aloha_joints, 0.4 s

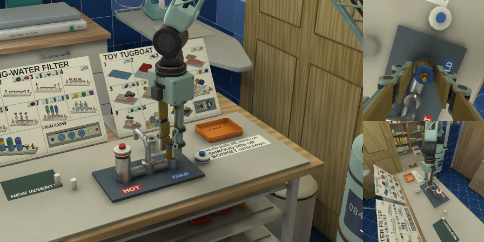R joints 43 35 120 0 25 126, 499 -443 98, 0 0 -100, -17 98 0, 46. Torso joints 151. Camera 1171 810 886, -44 -78 -44, -87 49 1
[0.757, 0.611, 2.102, 0.004, 0.429, 2.206, 0.26, 0.151]

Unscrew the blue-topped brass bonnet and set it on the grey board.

[0.758, 0.612, 2.103, 0.005, 0.428, 2.458, 0.26, 0.151]
